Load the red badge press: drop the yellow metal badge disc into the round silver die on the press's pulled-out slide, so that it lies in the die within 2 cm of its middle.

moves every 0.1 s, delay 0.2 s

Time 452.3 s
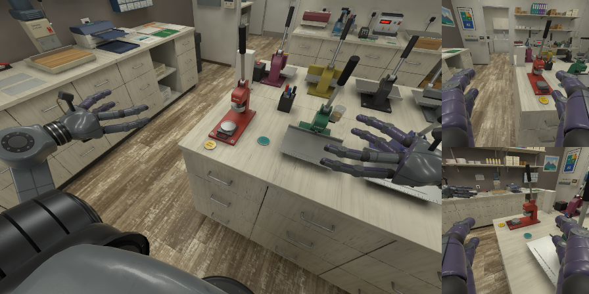C546 R582581333436518575576499565152t522413676i522587676m478587676r478413676e586637209 L422583373551514585586500448151t522588676i522412676m478412676r478588676e428637242

hold
Le505502505
Le513506512
Le518508517
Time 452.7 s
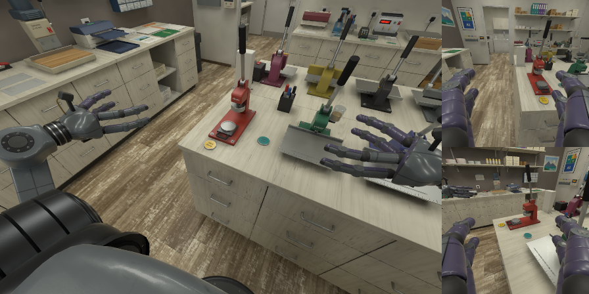C546 R582581333436518575576499565152t522413676i522587676m478587676r478413676e586637209 L422583373551514585586500448151t522588676i522412676m478412676r478588676e428637242

Le519507519
Le519506520
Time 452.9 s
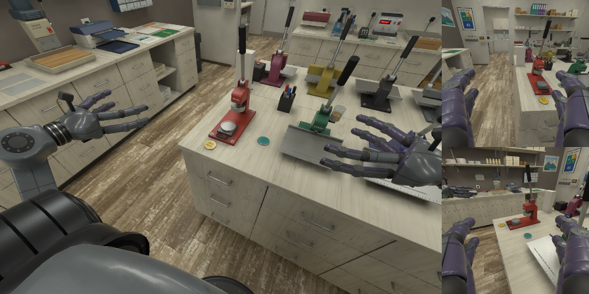C546 R582581333436518575576499565152t522413676i522587676m478587676r478413676e586637209 L422583373551513585586500448151t522588676i522412676m478412676r478588676e430639244

Le514504515
hold
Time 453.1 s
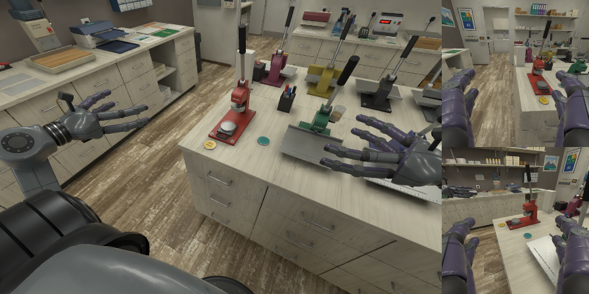C546 R582581333436518575576499565152t522413676i522587676m478587676r478413676e586637209 L422583373551513585586500448151t522588676i522412676m478412676r478588676e435640248

hold
L506502501494499505500t500497500i500503500m500503500r500497500
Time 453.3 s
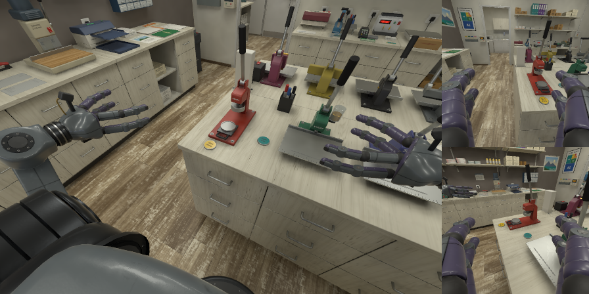C546 R582581333436518575576499565152t522413676i522587676m478587676r478413676e586637209 L422583373551513585586500448151t522588676i522412676m478412676r478588676e438641252

L512505503488498510500t500489500i500511500m500511500r500489500
L515505504486498511500t500488500i500512500m500512500r500488500e467493503
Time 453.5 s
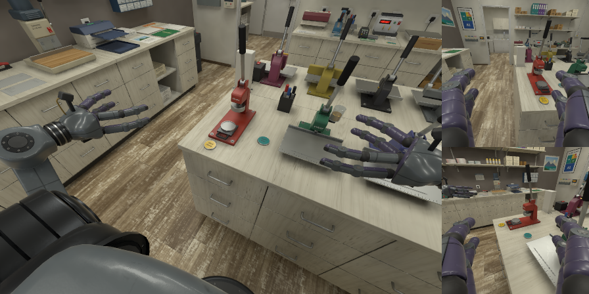C546 R582581333436518575576499565152t522413676i522587676m478587676r478413676e586637209 L423583374551515585586500448151t522588676i522412676m478412676r478588676e438641252

L515506505486498511500t500490500i500511500m500511500r500489500e466492508
L515506505486497512500t500494500i500511500m500511500r500489500e464489511
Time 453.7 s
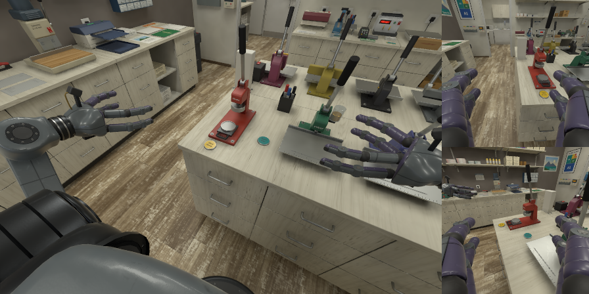C546 R582581333436518575576499565152t522413676i522587676m478587676r478413676e586637209 L426585374548528583586502450141t522580676i522420676m478420676r478580676e432640252

L515507504486497512500t500495500i500511500m500511500r500489500
L515507504486498511500t500495500i500511500m500511500r500489500
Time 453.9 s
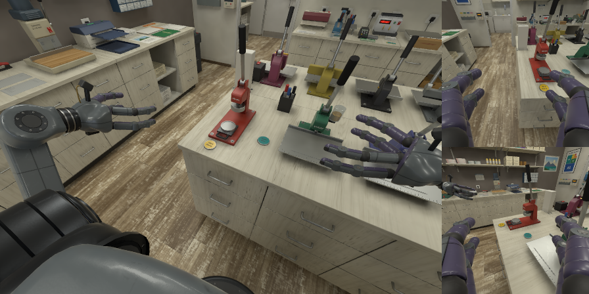C546 R582581333436518575576499565152t522413676i522587676m478587676r478413676e586637209 L428586375545537581587503451131t522575676i522425676m478425676r478575676e425638253

L516508505486498511500t500493500i500511500m500511500r500489500
L517508506486498511500t500492500i500511500m500511500r500489500
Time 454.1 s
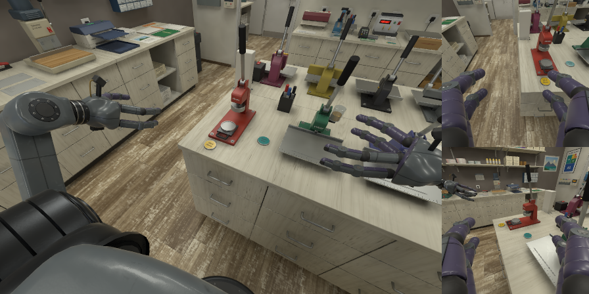C546 R582581333436518575576499565152t522413676i522587676m478587676r478413676e586637209 L431588376539549578588506452120t522572676i522432676m478432676r478568676e417636256

L518509506485498511500t500492500i500511500m500511500r500489500
L519509506486497511500t500492500i500512500m500512500r500488500e462469535
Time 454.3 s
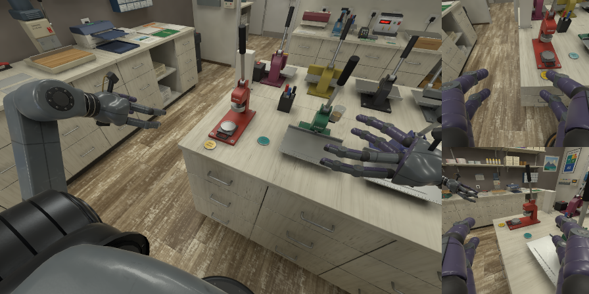C546 R582581333436518575576499565152t522413676i522587676m478587676r478413676e586637209 L435591378531563571588509453107t522567676i522440676m478440676r478560676e409632260

L520510506486497511500t500491500i500512500m500512500r500488500e461462535
L523512507486498511500t500491500i500512500m500512500r500488500e467459539
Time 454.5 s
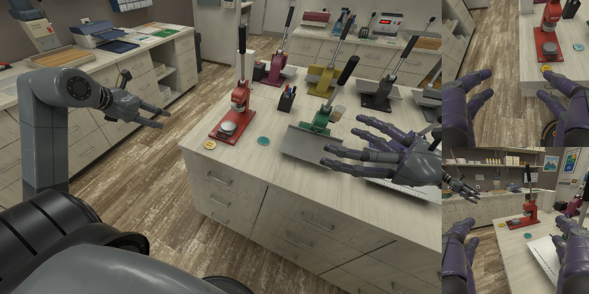C546 R582581333436518575576499565152t522413676i522587676m478587676r478413676e586637209 L439594379525573564588511454095t522561676i522447676m478447676r478553676e401626267

L526515508486498511500t500491500i500505500m500505500r500495500
L529519509487498509500t500490500i500505500m500505500r500495500
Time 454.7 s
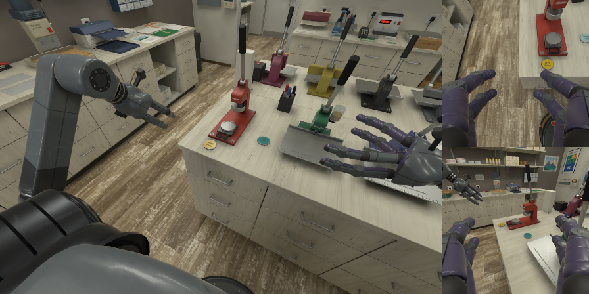C546 R582581333436518575576499565152t522413676i522587676m478587676r478413676e586637209 L443596380516581556588514455082t522556676i522454676m478454676r478546676e393618275

L532521510489498507500t500489500
L535524510491499505500t500496500i500509499m500509499r500491499e493461538
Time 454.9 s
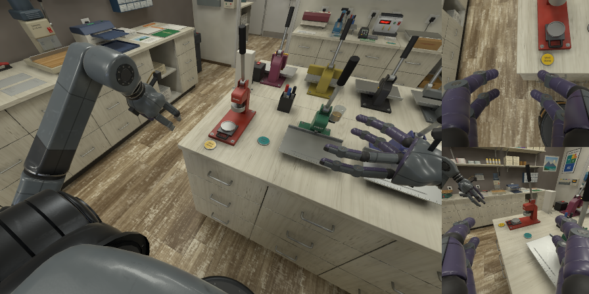C546 R582581333436518575576499565152t522413676i522587676m478587676r478413676e586637209 L449601381508587548588516455073t522550676i522458676m478458676r478542676e387609285

L538528511494499501500t500487497i500523494m500523494r500477494e496464532
L540532511495500497500t500496499i500504499m500504499r500496499e505482525
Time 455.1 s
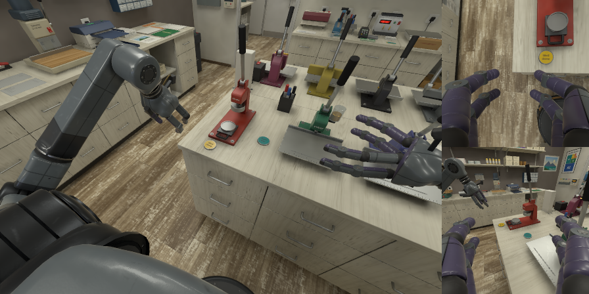C546 R582581333436518575576499565152t522413676i522587676m478587676r478413676e586637208 L456606383503591541588518455064t522543676i522460676m478460676r478540676e385601294

L540534512496501495500t500499500i500493501m500493501r500507501e517503521
L540534512495501495500e525518519
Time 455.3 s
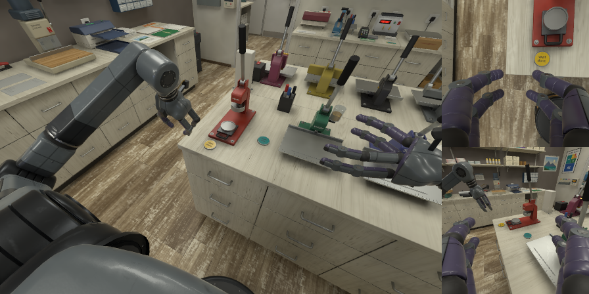C546 R582581333436518575576499565152t522413676i522587676m478587676r478413676e586637209 L464612386501593536588517456046t522538675i522473673m478473673r478527673e384591302

L538535512493500496500t500502501e531524519
L533533511492500497500e532524517
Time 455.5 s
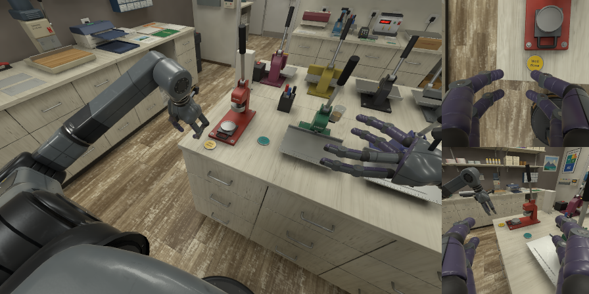C546 R582581333436518575576499565152t522413676i522587676m478587676r478413676e586637209 L472620388503595533588513455054t522539675i522465675m478465675r478535675e387591307

L527529509492501498500e530520514
L520522506493501499500
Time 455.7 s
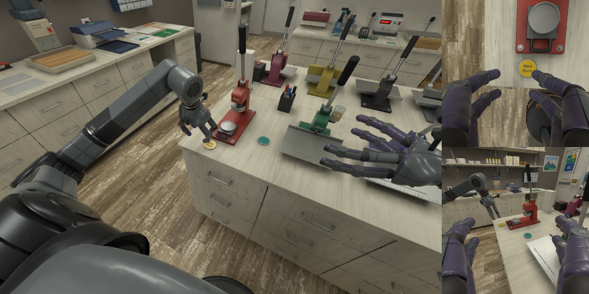C546 R582581333436518575576499565152t522413676i522587676m478587676r478413676e586637208 L479628391504596527589509455059t522540676i522461676m478461676r478539676e394596312

L513516505495500500500
L507510503
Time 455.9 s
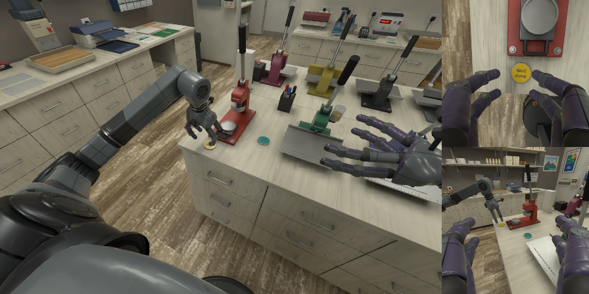C546 R582581333436518575576499565152t522413676i522587676m478587676r478413676e586637208 L483633392504598522589506455059t522540676i522461676m478461676r478539676e400600315

hold
L501500499
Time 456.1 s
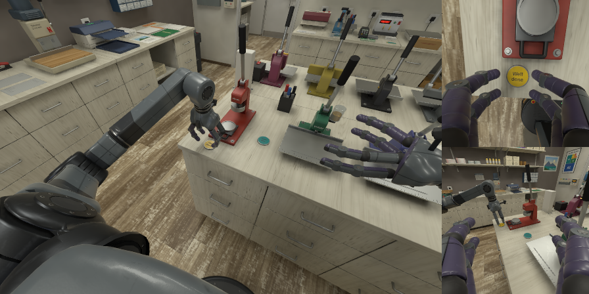C546 R582581333436518575576499565152t522413676i522587676m478587676r478413676e586637209 L486637393504599517589504455059t522540676i522461676m478461676r478539676e405602318

hold
hold
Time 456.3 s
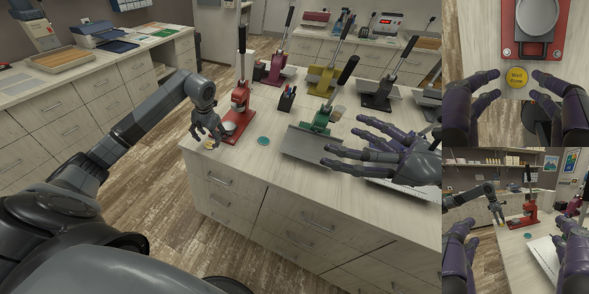C546 R582581333436518575576499565152t522413676i522587676m478587676r478413676e586637209 L487638394504598517589504455059t522540676i522461676m478461676r478539676e405602318

L501504502495500501500
L503510503489500502500
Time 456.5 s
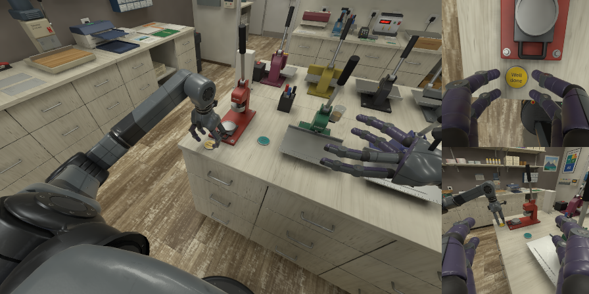C546 R582581333436518575576499565152t522413676i522587676m478587676r478413676e586637209 L487638393504598517589504454059t522540676i522461676m478461676r478539676e405602318

L504515504488500503500e517496515
L504516504491500503500e512494512
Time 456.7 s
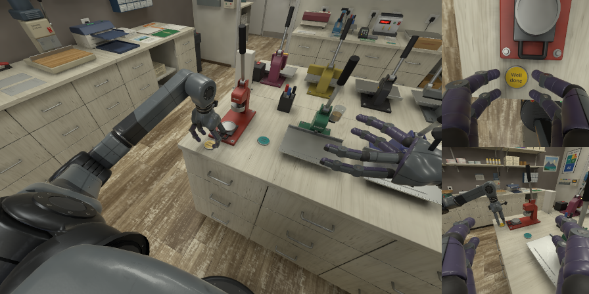C546 R582581333436518575576499565152t522413676i522587676m478587676r478413676e586637209 L487638394504599514589503454059t522540676i522461676m478461676r478539676e407603319

L501514503495500502500
L501511500
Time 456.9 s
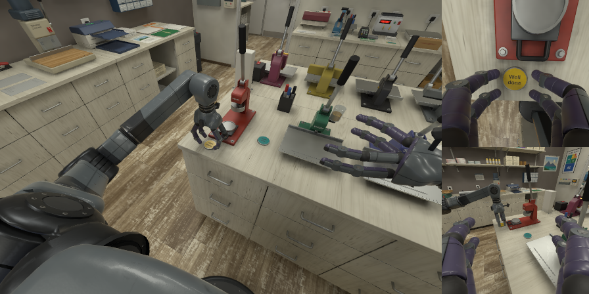C546 R582581333436518575576499565152t522413676i522587676m478587676r478413676e586637208 L488643394501600503589501454059t522540676i522461676m478461676r478539676e410602322

L501507500
L500503500
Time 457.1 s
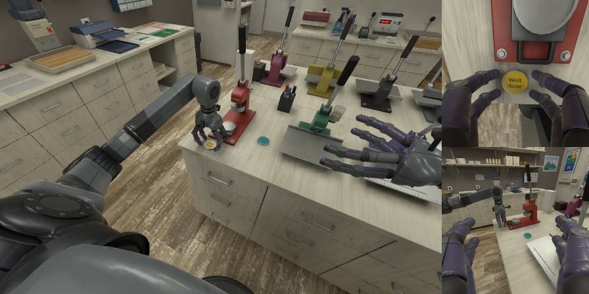C546 R582581333436518575576499565152t522413676i522587676m478587676r478413676e586637208 L488646395500600500589500454059t522540676i522461676m478461676r478539676e413602323

hold
Lr500501501
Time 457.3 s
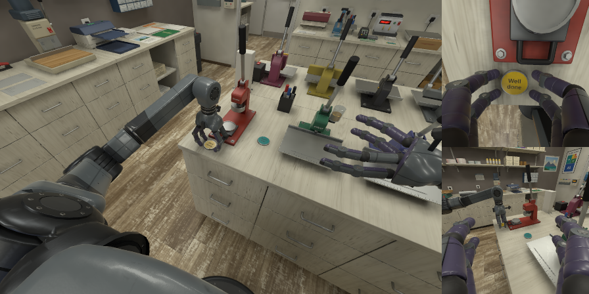C546 R582581333436518575576499565152t522413676i522587676m478587676r478413676e586637209 L488646395500600500589500454060t522540676i522461676m478461676r478539675e413602324

Lt500499500
L500502500t500495500i500504501m500504501r500496501
L500501500i500505500m500504500
L500501500500500500500t500495500m500505500r500495500
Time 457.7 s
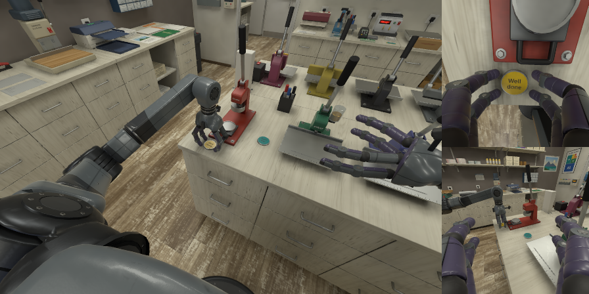C546 R582581333436518575576499565152t522413676i522587676m478587676r478413676e586637209 L488646395500600500589500454060t522540676i522461676m478461676r478539675e413602324

Lt500495500i500505500m500505500r500494500
Lt500495500i500505500m500505500
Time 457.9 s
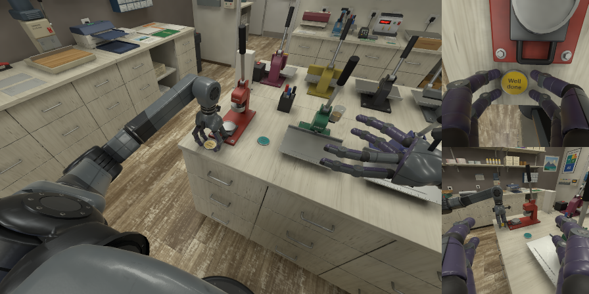C546 R582581333436518575576499565152t522413676i522587676m478587676r478413676e586637209 L488646395500600500589500454056t522537676i522462676m478462676r478538676e413602324

Lt500495500i500505500m500505500r500495500
L500501500t500495500i500505500m500505500r500495500
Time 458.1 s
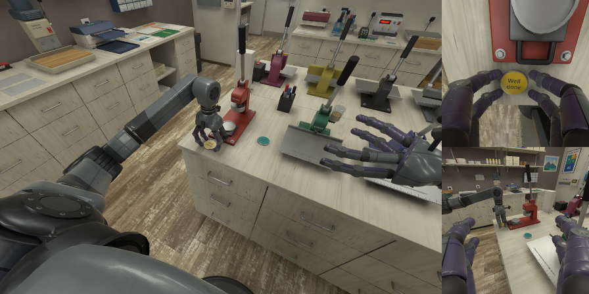C546 R582581333436518575576499565152t522413676i522587676m478587676r478413676e586637209 L488646395500600500589500454050t522534676i522465676m478465676r478537676e413602323

Lt500495500i500505500m500505500r500495500
Lt500500499i500501500m500500499r500495500
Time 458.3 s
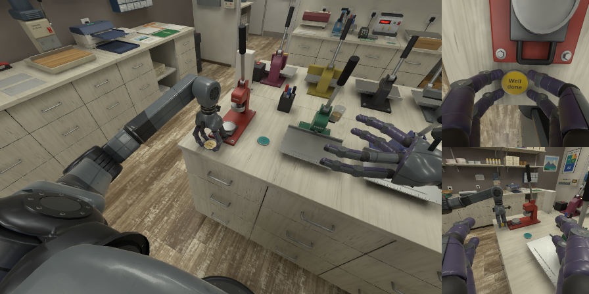C546 R582581333436518575576499565152t522413676i522587676m478587676r478413676e586637209 L488646395500600500589500454042t522530676i522469676m478468676r478533676e413602323

Lt500498500i500501500m500501500r500499500
Lt500494498i500507498m500507498r500494498
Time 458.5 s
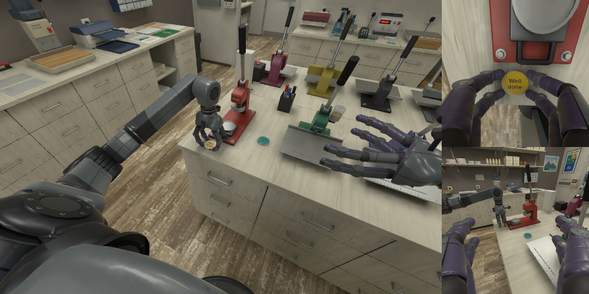C546 R582581333436518575576499565152t522413676i522587676m478587676r478413676e586637209 L488646395500600500589500454040t522529676i522470676m478469676r478531676e413602324

Lt500492498i500509498m500510498r500492498
hold
Lm500508498
L500498500
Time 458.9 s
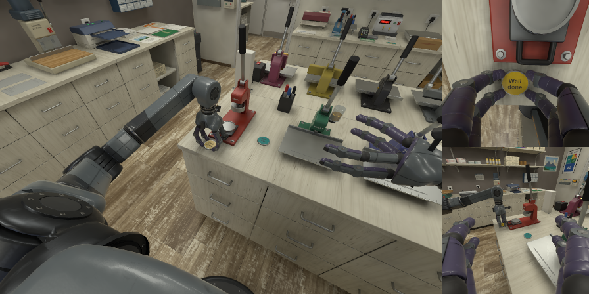C546 R582581333436518575576499565152t522413676i522587676m478587676r478413676e586637209 L488646395500600500589500454036t522527676i522472676m478471676r478529676e413602323

L500493500e497494503
L499487498502500499500e491488503
L498481497504500499500t500497500i500506498m500506499r500493498e486487500
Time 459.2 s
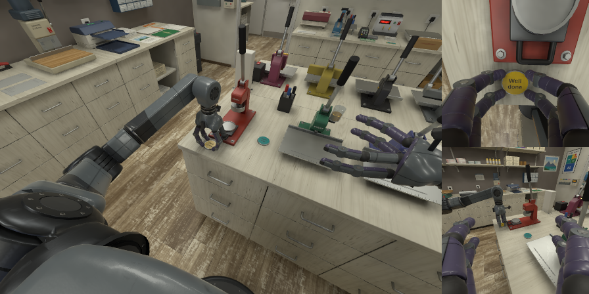C546 R582581333436518575576499565152t522413676i522587676m478587676r478413676e586637209 L488646395500600500589500454033t522526675i522473676m478473675r478527675e413602324

L498480496506500498500t500496499i500507498m500507498r500492498
L498484496508500498500i500508498m500508498r500491498
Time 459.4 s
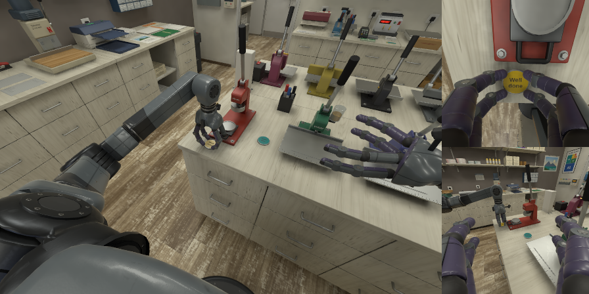C546 R582581333436518575576499565152t522413676i522587676m478587676r478413676e586637208 L488643394500600501589500454028t522523675i522475675m478475675r478527675e411599324

L499491497506500498500
hold
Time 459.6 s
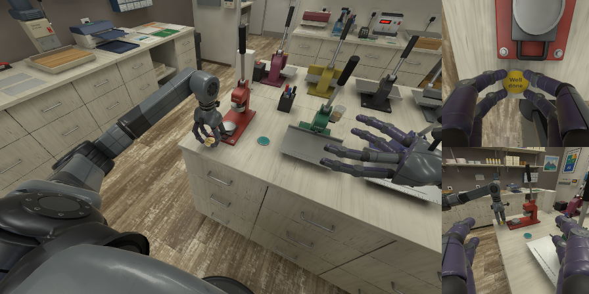C546 R582581333436518575576499565152t522413676i522587676m478587676r478413676e586637208 L488640394501600504589501454028t522523675i522475675m478475675r478527675e408597323

Lr500491497
L500500500500500500500
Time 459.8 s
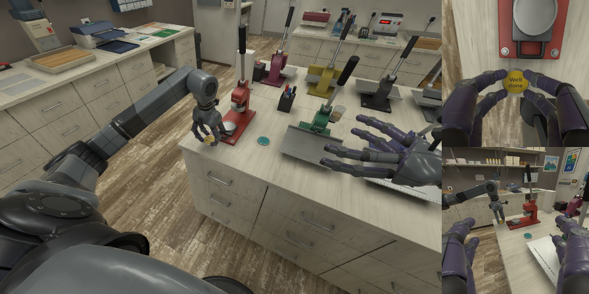C546 R582581333436518575576499565152t522413676i522587676m478587676r478413676e586637209 L488636393503599511589503454028t522523675i522475675m478475675r478527676e405596322

hold
hold
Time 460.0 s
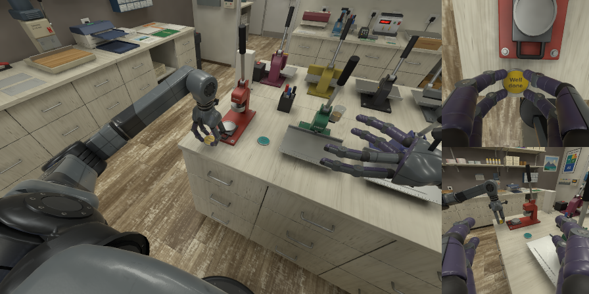C546 R582581333436518575576499565152t522413676i522587676m478587676r478413676e586637209 L488636393503599511589502454028t523523675i522475675m478475675r478527676e405596322

hold
L504494506504505500500
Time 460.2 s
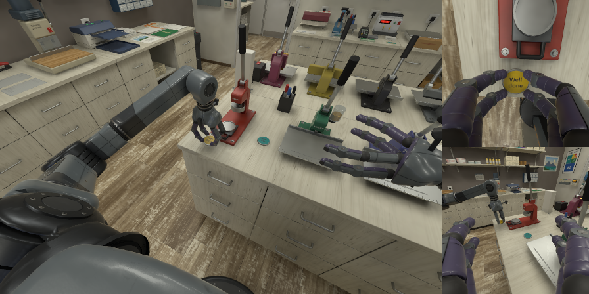C546 R582581333436518575576499565152t522413676i522587676m478587676r478413676e586637208 L488636393503599512589502454028t523523675i522475675m478475675r478527676e404596322

L509488512507511500500
L511486515507515500500
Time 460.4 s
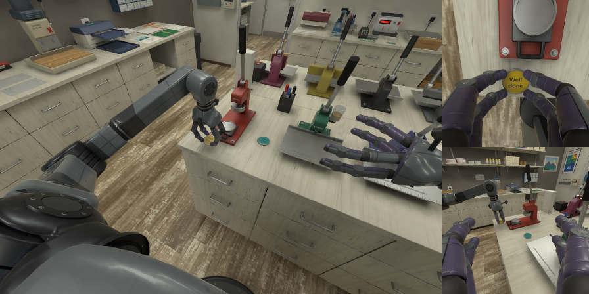C546 R582581333436518575576499565152t522413676i522587676m478587676r478413676e586637209 L488636393503599512589502454028t523523675i522475675m478475675r478527676e405596322

L512488516506516501500
L512489517505517502500t500494498i500510496m500510497r500489496
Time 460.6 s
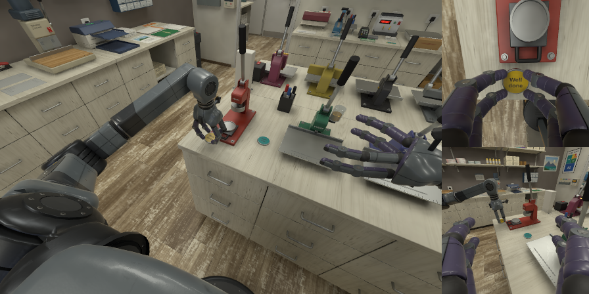C546 R582581333436518575576499565152t522413676i522587676m478587676r478413676e586637208 L490634396504599516585505447028t523523675i522475675m478475675r478527676e405595323

L512490518504517502500t500493498i500512496m500512497r500487496
L513492518503517503500m500512496r500486495
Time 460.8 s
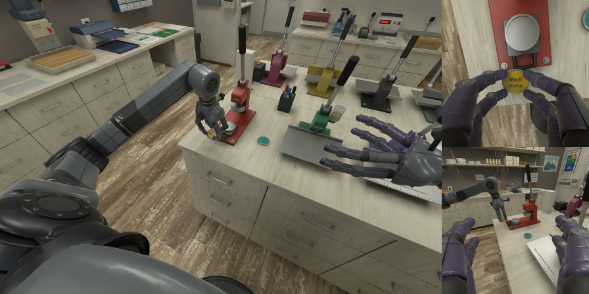C546 R582581333436518575576499565152t522413676i522587676m478587676r478413676e586637209 L492631400506598520578508438028t523523675i522475675m478475675r478527676e407594325

L513493519503517503500
L513494520502517503500
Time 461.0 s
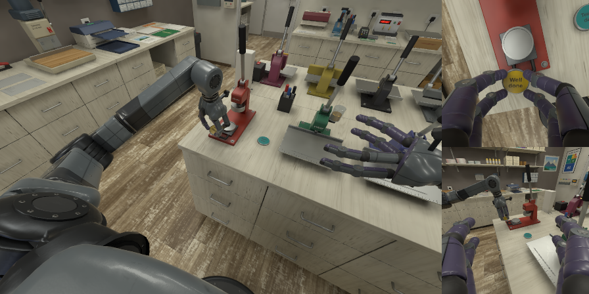C546 R582581333436518575576499565152t522413676i522587676m478587676r478413676e586637208 L495629404507597522569512428028t523523675i522475675m478475675r478527676e409593327

L513496519500516504500t499493497
L511497516499512503500
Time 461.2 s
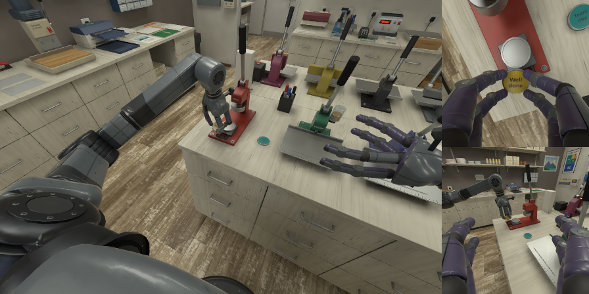C546 R582581333436518575576499565152t522413676i522587676m478587676r478413676e586637209 L498627408507597523558515420028t523522675i522475675m478475675r478527676e413592330

L509499512498508502500
L505499506t499494498i500510497m500510497r500489496
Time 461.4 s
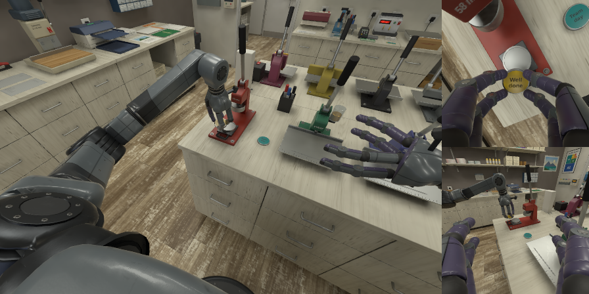C546 R582581333436518575576499565152t522413676i522587676m478587676r478413676e586637209 L501627412507597522547516413028t523522675i522475675m478475675r478527676e418591333

L501499502t499496499i500508498m500507498r500491498e504503500
L499500500501500500500
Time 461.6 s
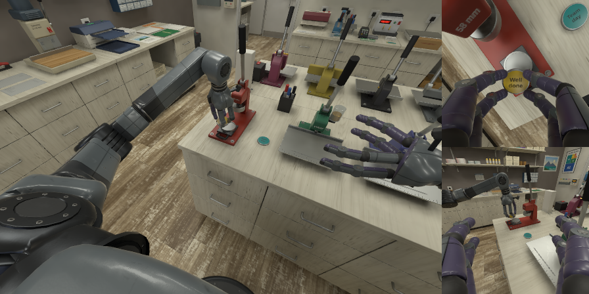C546 R582581333436518575576499565152t522413676i522587676m478587676r478413676e586637208 L503626415507598519541515410028t523522675i522475675m478475675r478527675e421590335

hold
L501500501499500500500r500491497
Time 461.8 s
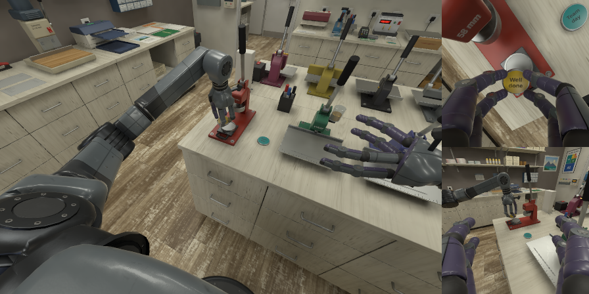C546 R582581333436518575576499565152t522413676i522587676m478587676r478413676e586637208 L503626416506598519541515410028t523522675i522475675m478475675r478527675e422591335

L507502505494500502500
L513504508489500504500
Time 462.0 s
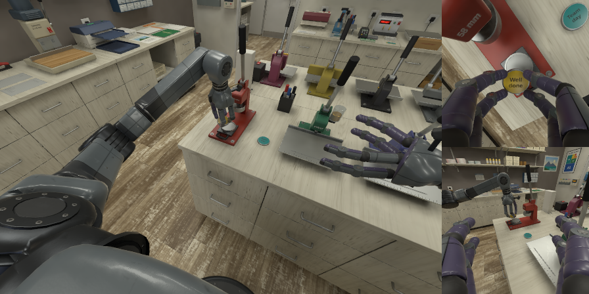C546 R582581333436518575576499565152t522413676i522587676m478587676r478413676e586637209 L503626416507598520540515410028t523523675i522475675m478475675r478527676e422591335

L516507509488500504500
L514511508490500504500
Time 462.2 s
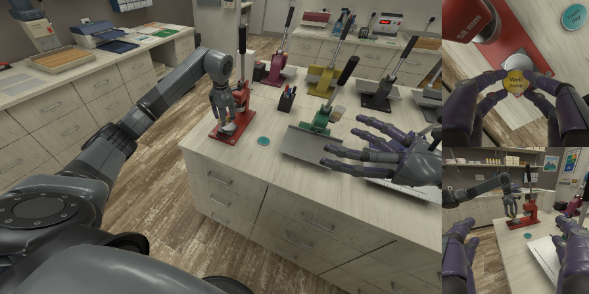C546 R582581333436518575576499565152t522413676i522587676m478587676r478413676e586637209 L504627417505599516540512409028t523523675i522475675m478475675r478527676e426591336

L508513506494500503500
L504513503t500495498i500509497m500509497r500489497
